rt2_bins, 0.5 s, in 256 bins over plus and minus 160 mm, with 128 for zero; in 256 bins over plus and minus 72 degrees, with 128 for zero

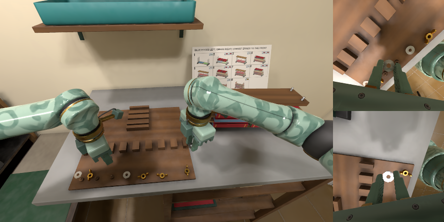R 445 -86 96, 0 1 -100, -90 -44 0, 21. L 403 192 84, 1 -5 -100, -83 -56 2, 23. Base. Head 0 42. Camera 160 0 504, 74 0 -67, 0 -100 0

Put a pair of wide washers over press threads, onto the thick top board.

0 183 45 176 128 128 107 255 170 69 175 116 121 125 255 128 128 128 128 128
